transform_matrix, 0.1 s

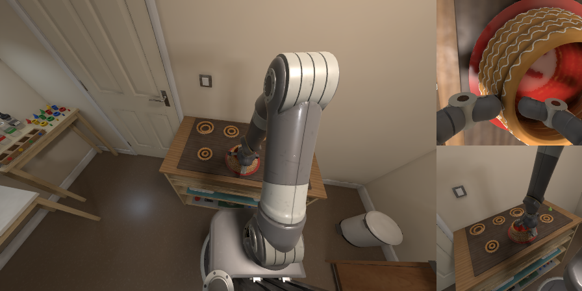R 474 1 90, 20 -3 -98, 97 -16 20, 17, tips 0 -21 158, 30 109 169, 0 19 161, -30 104 171. Base. Camera 15 157 872, 61 0 -79, 0 -100 0
matrix: 0.163 0.966 0.199 0.474 0.987 -0.160 -0.031 0.001 0.002 0.202 -0.979 0.090; gripper: 0.017; thumb: 0.000 -0.021 0.158; index: 0.030 0.109 0.169; middle: 0.000 0.019 0.161; ring: -0.030 0.104 0.171
base: 0.000 0.000 0.000

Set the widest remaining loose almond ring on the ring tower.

matrix: 0.163 0.966 0.199 0.474 0.987 -0.160 -0.031 0.001 0.002 0.202 -0.979 0.095; gripper: 0.018; index: 0.030 0.121 0.160; middle: 0.000 0.020 0.160; ring: -0.030 0.118 0.163
